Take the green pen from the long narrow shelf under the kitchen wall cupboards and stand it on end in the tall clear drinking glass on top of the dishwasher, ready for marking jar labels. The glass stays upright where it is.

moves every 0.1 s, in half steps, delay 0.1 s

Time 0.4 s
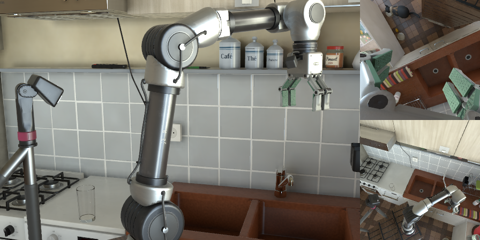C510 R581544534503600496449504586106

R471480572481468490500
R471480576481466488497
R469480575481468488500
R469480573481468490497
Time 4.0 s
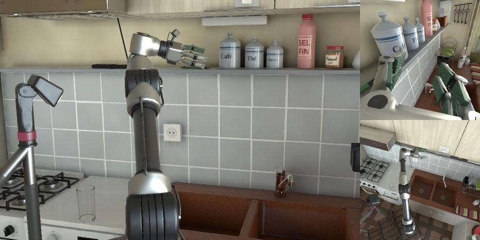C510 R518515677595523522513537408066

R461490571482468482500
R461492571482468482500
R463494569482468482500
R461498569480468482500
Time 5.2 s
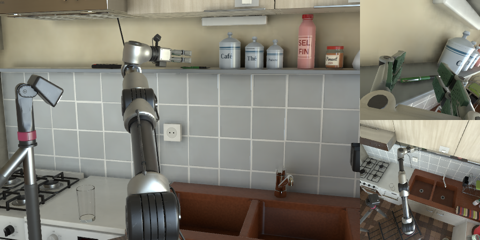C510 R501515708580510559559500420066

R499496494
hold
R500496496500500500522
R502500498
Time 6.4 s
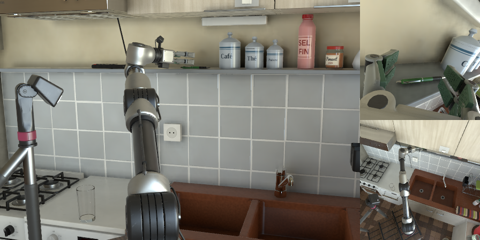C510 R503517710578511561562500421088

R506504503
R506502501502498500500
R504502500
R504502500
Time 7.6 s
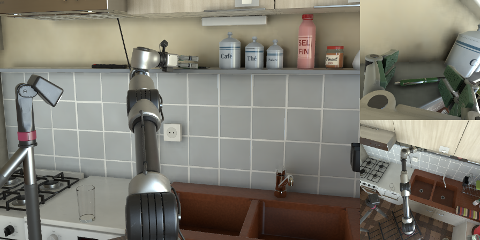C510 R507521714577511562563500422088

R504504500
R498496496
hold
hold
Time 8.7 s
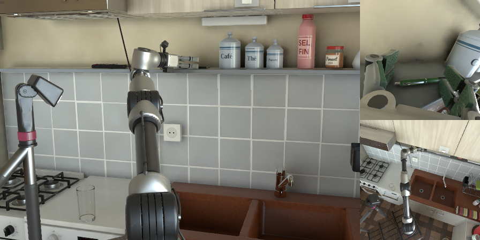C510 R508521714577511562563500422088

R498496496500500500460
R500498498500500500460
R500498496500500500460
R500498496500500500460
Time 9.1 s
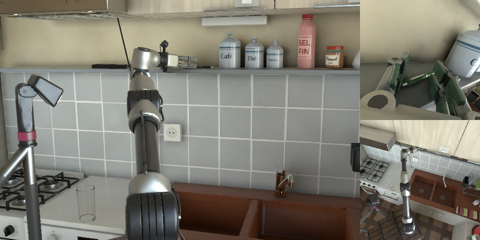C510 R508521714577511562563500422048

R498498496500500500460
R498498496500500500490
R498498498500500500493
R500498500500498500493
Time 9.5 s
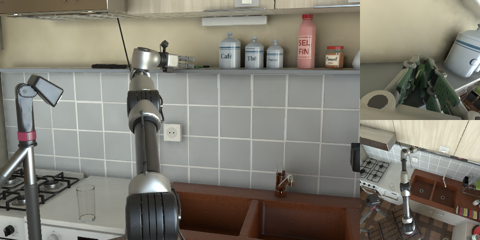C510 R508521713578511562562500422013

R498498500500498500494
R499498494
R497498486
R499496470
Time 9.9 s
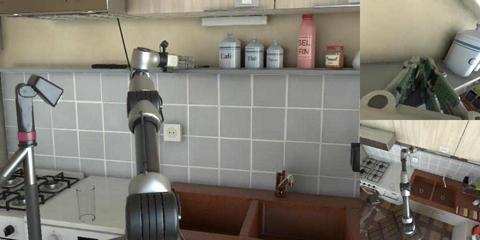C510 R508521713578510561561500421012

R498496460500494500494
R495494445500496500495
R486488432500498502495
R481474442498498502495
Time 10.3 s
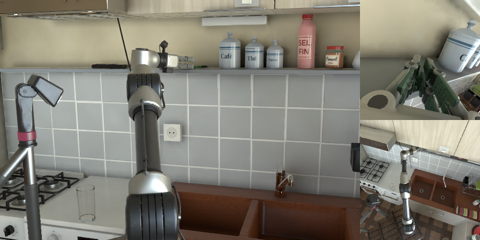C510 R507521706578510562562500422009

R480462458
R486470479
R491484489
hold
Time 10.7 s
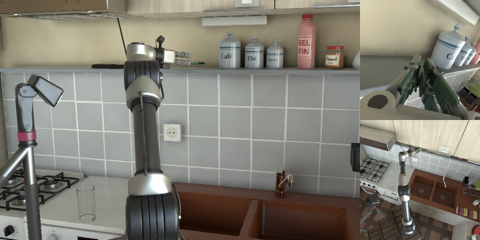C510 R504516697577511563563500422009

hold
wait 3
R499492494
hold
hold
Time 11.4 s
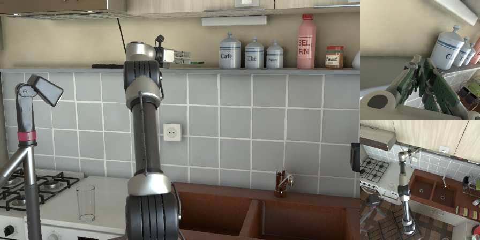C510 R504516697577511562563500422009

R498496496
hold
R497494494
R485488485502502500500
R471480469502502502500
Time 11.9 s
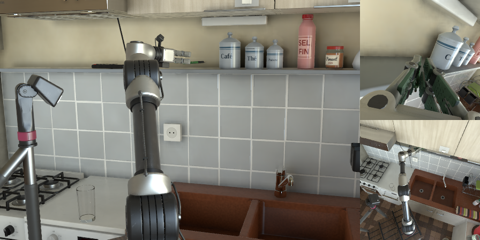C510 R503515696577511562563500422009

R449476447497504506500
R430478429495506512500
R417488422492508517500
R413506423490508523500
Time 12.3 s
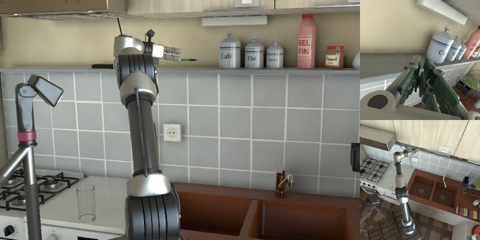C510 R492511685578516560561502420009

R413528427485508527500
R414546431483506531500
R417560440481504532500
R421568444479504532500
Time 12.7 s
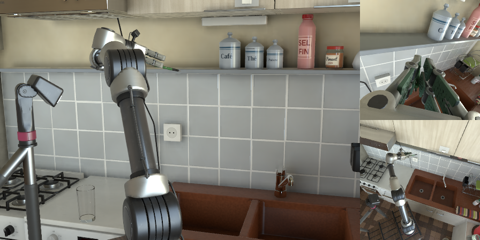C510 R475519671576536554557506418009

R423574448479504532500
R426578451481504534500
R428582453481504534500
R430586455479504532500
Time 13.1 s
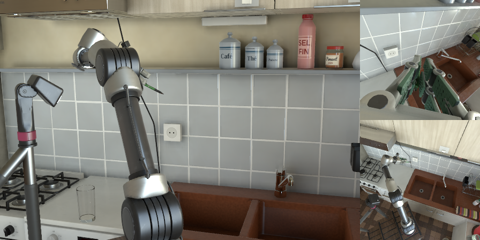C510 R460535661566559546553507416009

R430586457479502532500
R432586457479504532500
R430586455481504532500
R430586455479504532500
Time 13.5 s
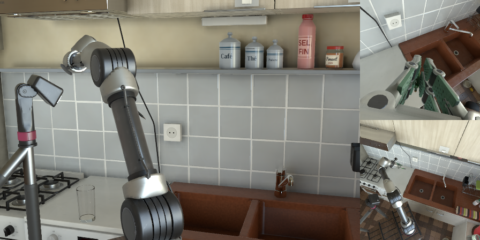C510 R446553653552578535550506414009

R430584455479504532500
R430584455479504532500
R430584455481504532500
R428582457481504532500
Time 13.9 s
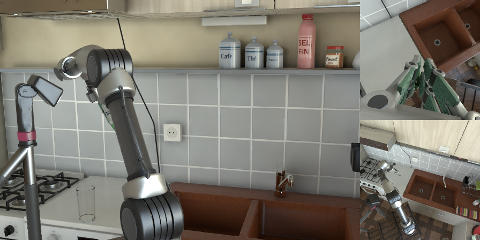C510 R432571645534591522547504412009

R428582457479504532500
R428582457479504532500
R434574459481504530500
R443562464484504525500
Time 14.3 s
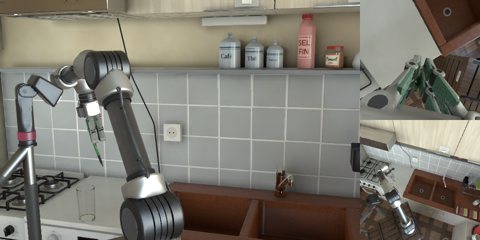C510 R417589636514599508544501410009

R456548474488504519500
R468536481491502515500
R481518486495502510500
R493504493
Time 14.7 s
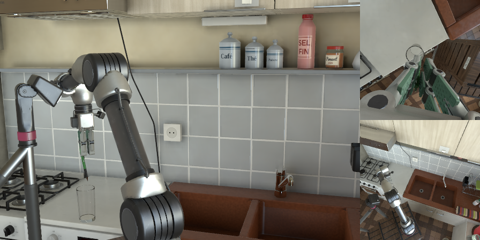C510 R409598631502600499542499409009

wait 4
R500498498
hold
hold
hold
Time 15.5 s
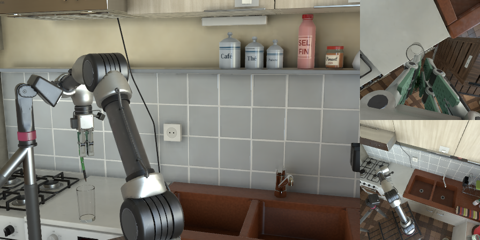C510 R409599631501600499541499409009

R495504506
R493514511500498502500
R492530515
R495542514
R497556508500500500500
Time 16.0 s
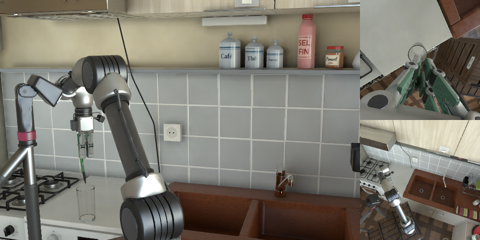C510 R408602634500600499542499409009

R500568500
R502574498
R502572498
R502562498
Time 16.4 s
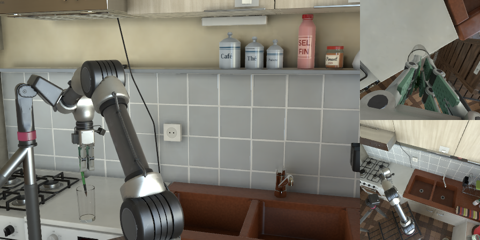C510 R408616635500600498542498409009

R502548496
R502534496
R500524498
R500510498
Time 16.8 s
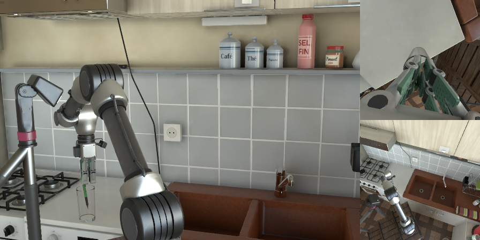C510 R408628635500600499542499409009

hold
hold
hold
R498498498500500500521
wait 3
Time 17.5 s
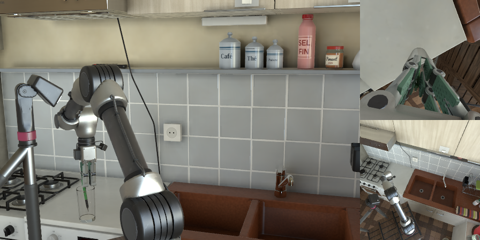C510 R408630636500600499542499409009

hold
hold
hold
hold
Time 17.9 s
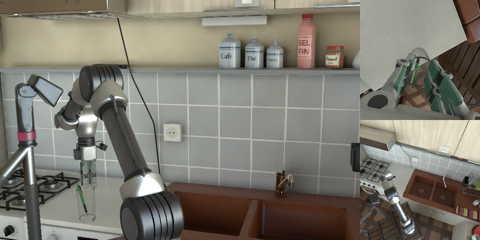C510 R408630636500600499542499409030

R500494496
R500482498
R500466498
R498446496
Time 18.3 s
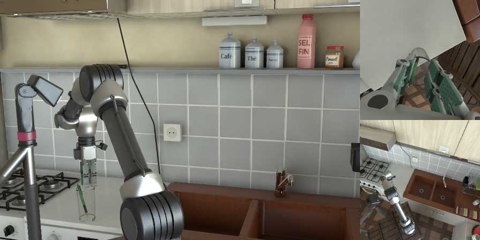C510 R408629635500600499542499409030

R499432490500500500510
R502424480
R507426469500500500520
R509436453
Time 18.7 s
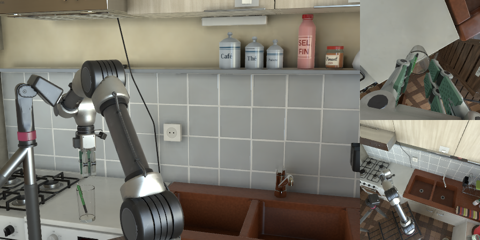C510 R409616634500600499542499409030

R512452443
R509468447
R508480459
R504490476
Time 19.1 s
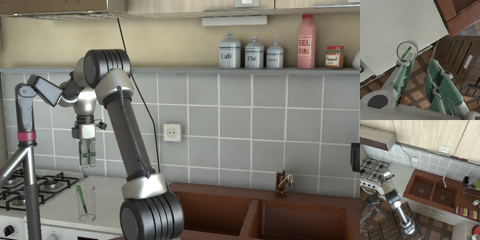C510 R411606624500600499542499409030

R501494490
R498498496
hold
hold
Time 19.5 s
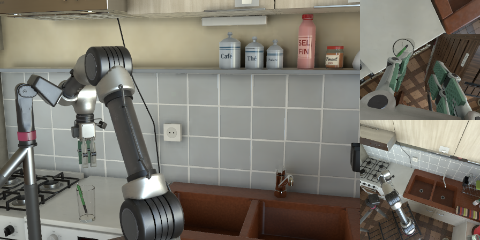C510 R411605621500600499542499409050

hold
hold
hold
hold
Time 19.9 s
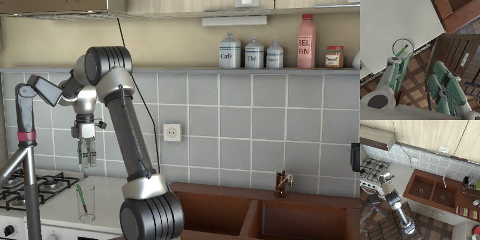C510 R411605621500600499542499409050

hold
hold
hold
hold
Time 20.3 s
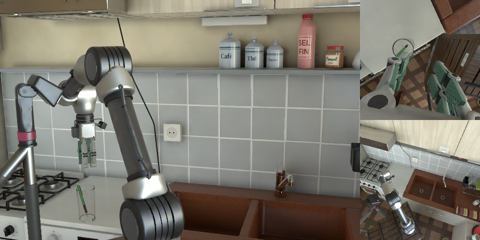C510 R411605621500600499542499409050

done
